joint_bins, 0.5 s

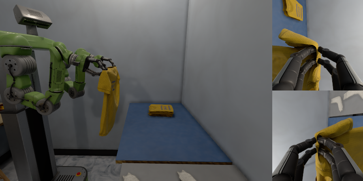R joints -1 -13 67 113 138 122 -42, 538 -193 491, 93 1 -36, -36 0 -93, 0, tips 17 -8 146, 18 6 146, -18 7 147, -18 -9 148. L joints -27 -2 57 114 110 126 -39, 536 87 490, 93 0 -36, 36 0 93, 0, tips 18 6 146, 18 -8 146, -18 -6 147, -18 6 144. Torso joints 719. Base. Camera 740 -940 563, -3 97 -24, 100 3 -1

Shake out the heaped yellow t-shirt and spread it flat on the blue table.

128 128 128 128 128 128 128 0 128 128 128 128 128 128 128 128 128 128 128 128 128 128 128 128 128 128 128 0 128 128 128 128 128 128 128 128 128 128 128 128 128 128 128 128
